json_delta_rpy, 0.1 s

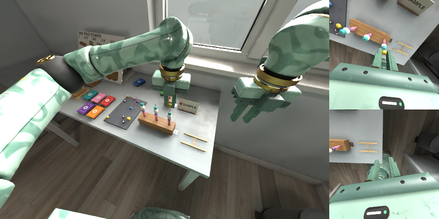R 439 -188 212, 0 1 -100, 0 -100 -1, 26. L 497 31 181, 1 0 -100, -8 -100 0, 14. Base. Camera 205 11 475, 66 9 -74, 14 -99 0

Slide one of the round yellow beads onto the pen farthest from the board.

{"left": {"position": {"x": -1.3, "y": -0.4, "z": -0.8}, "grip": 0.09}}
